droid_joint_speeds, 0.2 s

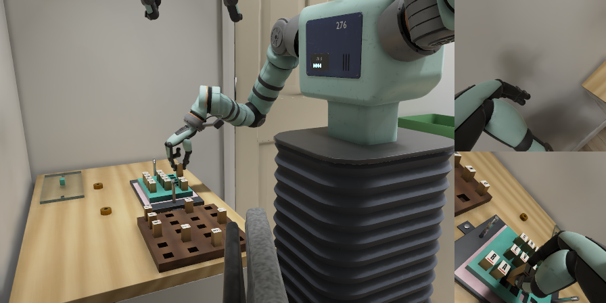R joints 4 37 -20 129 44 -98 69, 385 -241 63, 0 0 -100, 100 -4 0, 4, tips 13 27 104, 13 50 106, 5 38 53. L joints 89 82 -59 110 109 -95 80, 498 266 402, 0 0 -100, -100 0 0, 81, tips 13 10 103, 18 -89 104, 3 -90 105. Torso joints 308. Base. Camera 638 670 350, -39 -89 -25, -92 40 -1

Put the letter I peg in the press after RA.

[-0.04, 0.00, -0.03, -0.05, -0.10, 0.13, -0.05, 1.00, 0.000, 0.000, 0.000, 0.000, 0.000, 0.000, 0.000, 0.000, 0.000, 0.00, 0.00, 0.00, 0.00, 0.00, 0.00, 0.01, 0.00, 0.000, 0.000, 0.000, 0.000, 0.000, 0.000, 0.000, 0.000, 0.000, 0.000, 0.000, 0.000, 0.00]
